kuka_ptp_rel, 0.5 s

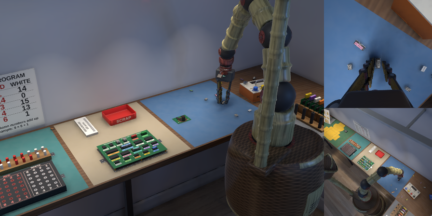R joints 35 21 35 90 0 34 38, 488 -321 25, 0 0 -100, -96 -29 0, 27. Torso joints 248. Base. Camera -520 1213 990, 60 -63 -49, -73 -69 -1

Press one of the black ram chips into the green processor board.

PTP_REL {A1 -0.03, A2 0.23, A3 0.05, A4 -0.11, A5 0.02, A6 0.00, A7 0.01}
GRIP(0.0)
